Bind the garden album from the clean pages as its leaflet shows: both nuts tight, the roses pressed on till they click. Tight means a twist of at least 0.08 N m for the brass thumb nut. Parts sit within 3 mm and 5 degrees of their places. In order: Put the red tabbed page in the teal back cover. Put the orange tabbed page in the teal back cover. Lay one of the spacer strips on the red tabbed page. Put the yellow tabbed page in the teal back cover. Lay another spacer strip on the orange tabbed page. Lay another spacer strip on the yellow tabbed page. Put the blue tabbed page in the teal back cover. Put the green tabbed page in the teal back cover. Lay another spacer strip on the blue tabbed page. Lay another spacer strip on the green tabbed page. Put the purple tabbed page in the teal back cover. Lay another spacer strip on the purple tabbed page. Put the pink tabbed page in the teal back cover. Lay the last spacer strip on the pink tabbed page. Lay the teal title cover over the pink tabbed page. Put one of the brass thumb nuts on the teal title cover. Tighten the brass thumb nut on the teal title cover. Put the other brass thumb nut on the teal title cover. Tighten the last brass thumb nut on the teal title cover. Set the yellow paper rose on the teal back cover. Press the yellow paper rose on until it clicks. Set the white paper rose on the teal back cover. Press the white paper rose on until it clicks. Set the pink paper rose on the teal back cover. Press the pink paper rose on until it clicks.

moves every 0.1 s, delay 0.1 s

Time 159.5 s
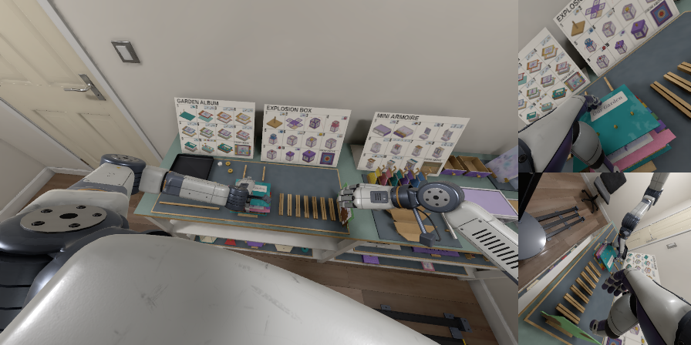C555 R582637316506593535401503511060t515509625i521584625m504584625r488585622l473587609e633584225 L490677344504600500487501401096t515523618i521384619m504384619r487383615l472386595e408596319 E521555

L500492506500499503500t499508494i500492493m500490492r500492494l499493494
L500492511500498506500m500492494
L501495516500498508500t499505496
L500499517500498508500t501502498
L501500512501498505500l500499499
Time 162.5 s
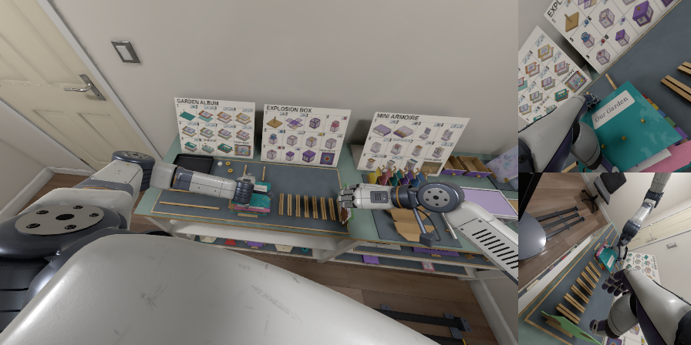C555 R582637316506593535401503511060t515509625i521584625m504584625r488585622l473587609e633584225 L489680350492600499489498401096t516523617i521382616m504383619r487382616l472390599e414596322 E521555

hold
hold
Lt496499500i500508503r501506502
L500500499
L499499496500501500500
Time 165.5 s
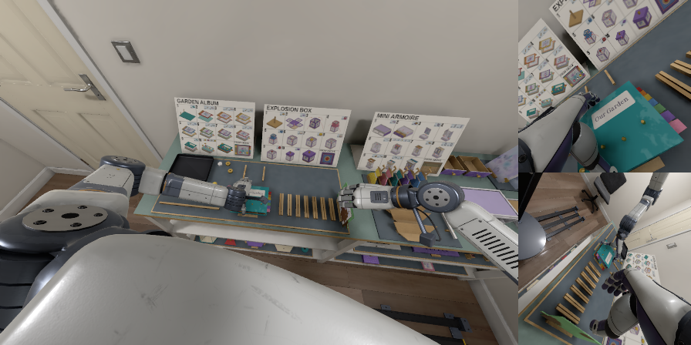C555 R582637316506593535401503511060t515509625i521584625m504584625r488585622l473587609e633584225 L486682344501600499489499401096t514532611i521376611m505375613r487375610l472382591e408597318 E521555

L500493500
L500486500
L500479500
L500477500e495488505
L500479500
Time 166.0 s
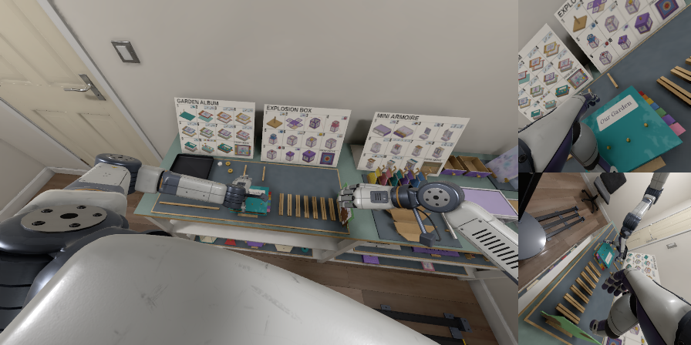C555 R582637316506593535401503511060t515509625i521584625m504584625r488585622l473587609e633584225 L486676344501600499489499401096t515531612i521376612m505376614r487375609l471379589e406595318 E521555

L500485500
L500492500
hold
hold
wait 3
Lt501498502i500502502m500501501r500502501
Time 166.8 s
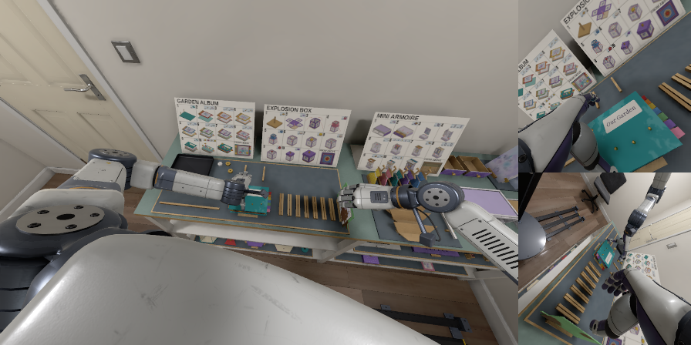C555 R582637316506593535401503511060t515509625i521584625m504584625r488585622l473587609e633584225 L486670344501600499489499401096t515531612i521376612m505376614r487375609l471379589e405591320 E521555

Lt501493506i501508507m500505504r500521506l500507506
Lt501487509i502513510m501511508r500564497l503537517
Lt502485508i502515509m502515509r502576471l507571502
Lt500488505i501511505m502512507r503555455l507570468
Lm501507504l504539455
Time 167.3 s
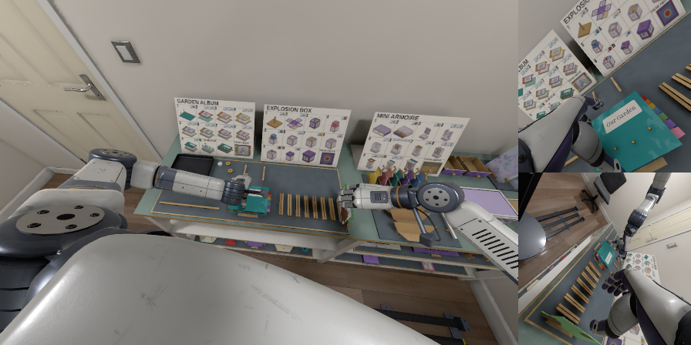C555 R582637316506593535401503511060t515509625i521584625m504584625r488585622l473587609e633584225 L486670344501600499489499401096t516517621i523391623m506389623r488450594l476439601e405591320 E521555

hold
Lr500501493l501500490
Lr500500495l501500497
Lr500500498
Lr500500498
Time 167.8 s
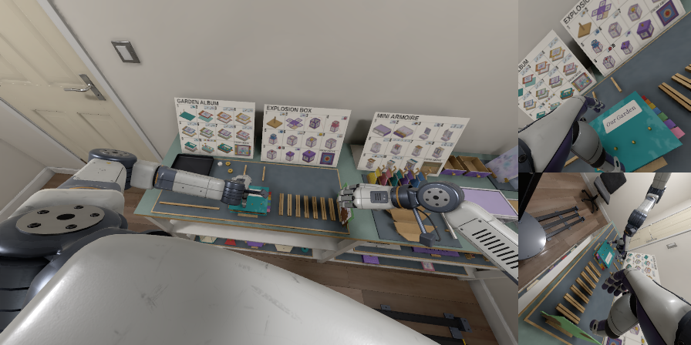C555 R582637316506593535401503511060t515509625i521584625m504584625r488585622l473587609e633584225 L486670344501600499489499401096t515512623i523394624m507393625r490460567l479461559e405591320 E521555

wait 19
L493500512t500494502i500504502m500504500
L486500527t500482502i500517502m500512500
L477500543t500484501i500515501
L472500553t500489500i500510500m500512500
L469500559501500500500t499490499i500508499m500512500e492482504
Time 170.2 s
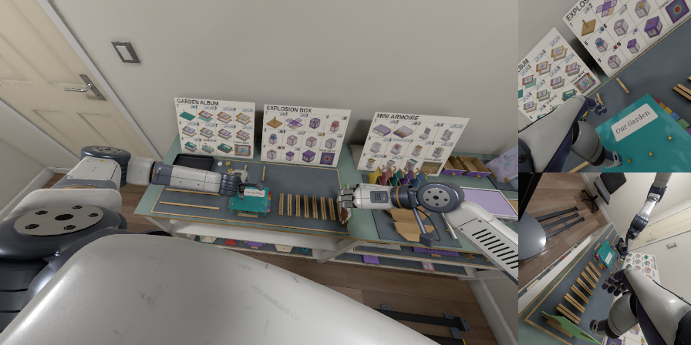C555 R582637316506593535401502511060t515509625i521584625m504584625r488585622l473587609e633584225 L481670354501600499489499401076t516497625i523409626m507404625r490460566l479461559e402588320 E521555

L469499559t499487500i500510500m500512500e496484506
L469499559t500487500i500511500m500512500e500487507
L469500558500499501500t500496500i500510500m500512500
L470504558t500498500i500505500m500505500
L473510553t500498500i500504500m500504500
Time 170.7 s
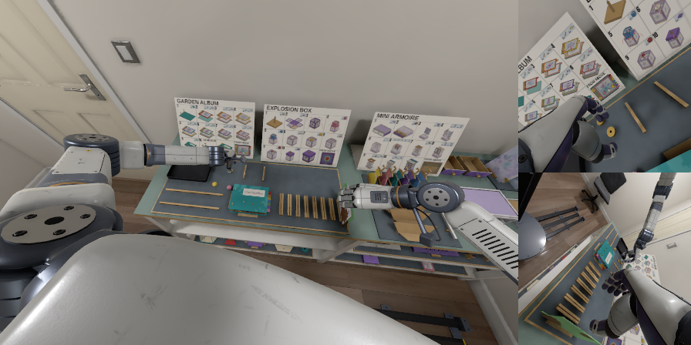C555 R582637316506593535401503511060t515509625i521584625m504584625r488585622l473587609e633584225 L465670385500600499489499401044t515482624i523423626m507422626r490460566l479461559e400580323 E521555

L482520534501500500500t500497500
L492527515i500503499m500504499
L499521502t501500500i500501500m500501500
Lt500499500i500499500
hold
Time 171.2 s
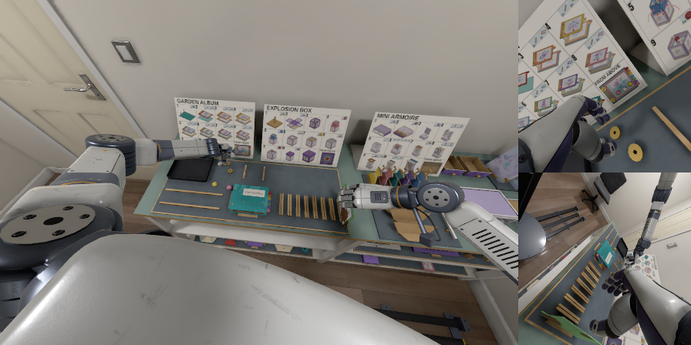C555 R582637316506593535401503511060t515509625i521584625m504584625r488585622l473587609e633584225 L457680400500600499489499401037t515480624i523428625m506428625r490460566l479461559e407585325 E521555

hold
L501511498500506500500t500499500i500501500m500501500
L502521498500512500500
L502520498500510500500
L501510500e506502503
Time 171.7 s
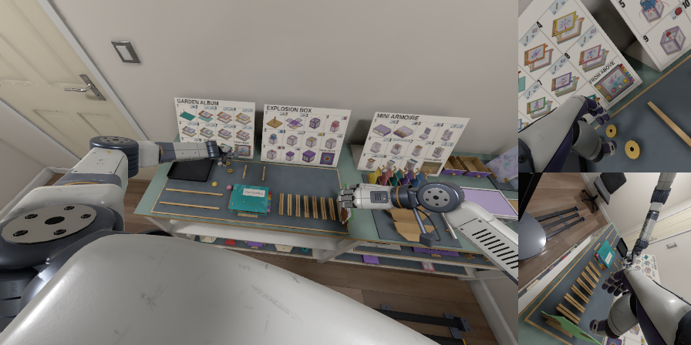C555 R582637316506593535401503511060t515509625i521584625m504584625r488585622l473587609e633584225 L457684400500600500481500402036t515479624i523427625m506428625r490460566l479461559e409586326 E521555

L500504500
Lt500494500i500506500m500505500
Lt500489500i500511500
Lt500495500i500505500m500505500
Lt500495500i500505500m500505500
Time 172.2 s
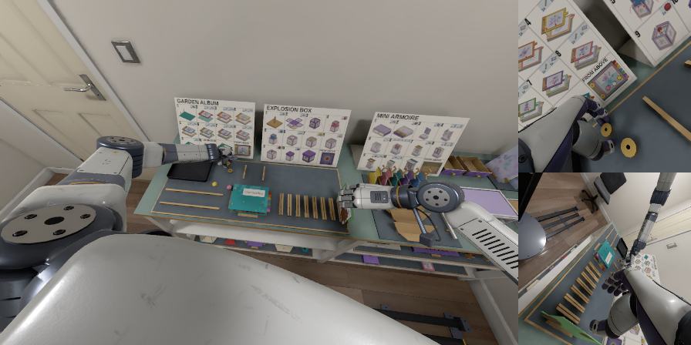C555 R582637316506593535401503511060t515509625i521584625m504584625r488585622l473587609e633584225 L458687399500600500478500402026t515474625i523433626m506432625r490460566l479461559e410587326 E521555

Lt500500499i500501500m500503500
Lt500495499i500504499m500502499
Lt501489497i500505498m500504498r500500497l500500498
Lt501485496i499507498m500505497l501500497
L501499500r500500497
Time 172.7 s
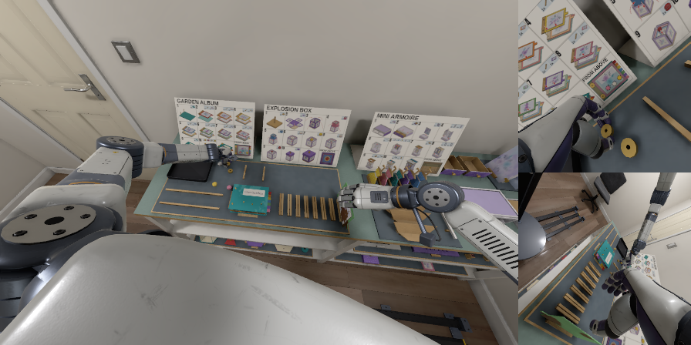C555 R582637316506593535401503511060t515509625i521584625m504584625r488585622l473587609e633584225 L458687399500600500478500402019t515471624i524437625m506435625r490460565l479461559e410587326 E521555

L501496500i499507498m499506498r500500497l501499497
L500491500500499500500r500500497
L500482499500493500500r500500497l500500498
L501473496500486500500m500506498r500500497l500500498
L505467484500475500500
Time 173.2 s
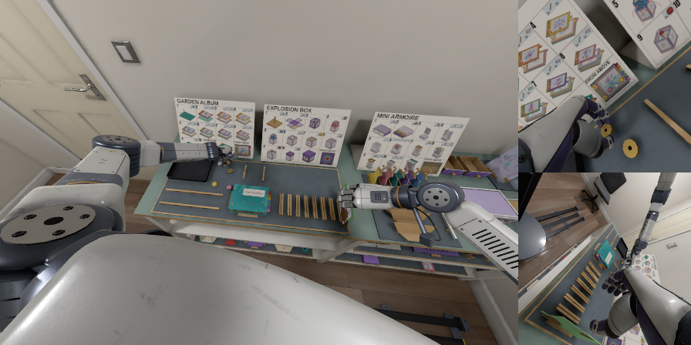C555 R582637316506593535401503511060t515509625i521584625m504584625r488585622l473587609e633584225 L458683399500600500482500402018t515469624i524437625m506435625r490460561l479460554e408585326 E521555

L509467470500466500500r500499498l500499498e490496495
L512478460500462500500e500503498
L513490456500461500500e510512500
L514500453499460500500r500499499l500499499e518520501
L514501453499460501500e523523502
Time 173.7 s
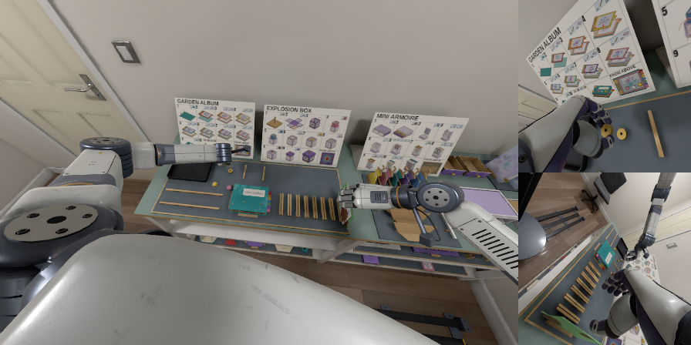C555 R582637316506593535401503511060t515509625i521584625m504584625r488585622l473587609e633584225 L462670384501600501538500408018t515469624i524437625m506435625r490460558l478459552e406586324 E521555

L515502450499460501500e525525500
L515503449499462501500t502487496r500499499e525525497
L513505455499470500500e521523495
L510507466499479500500e516518495
L505507481499489501500i498508498r499499499
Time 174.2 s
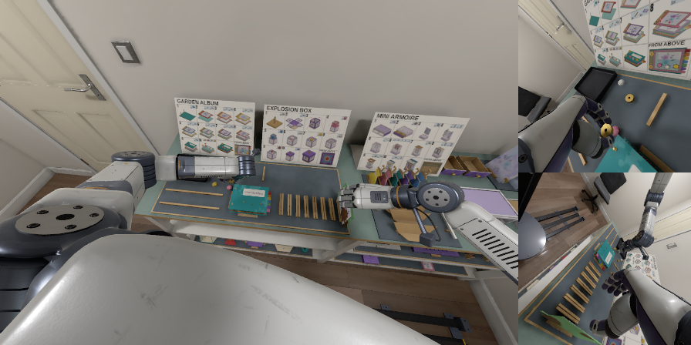C555 R582637316506593535401503511060t515509625i521584625m504584625r488585622l473587609e633584225 L469671360501600501587500450018t515469624i524437625m506435625r490458557l478458551e416597323 E521555

L502504493499496501500
hold
L501500500
hold
hold
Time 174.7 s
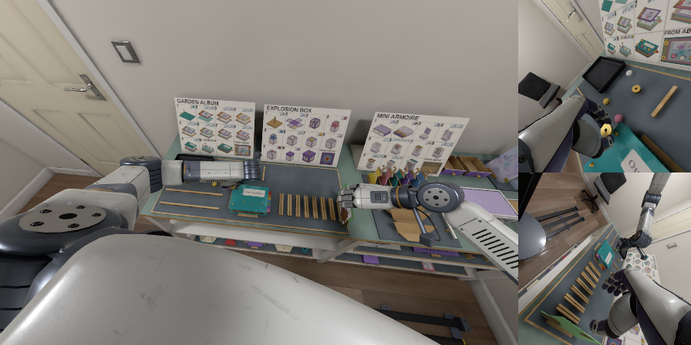C555 R582637316506593535401503511060t515509625i521584625m504584625r488585622l473587609e633584225 L471672355500600500591500459018t515469624i523437626m506435625r490458556l478458551e419600322 E521555

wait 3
L503501502
L506502503
L507503503
L505503503
L503504502t500488496r500499500
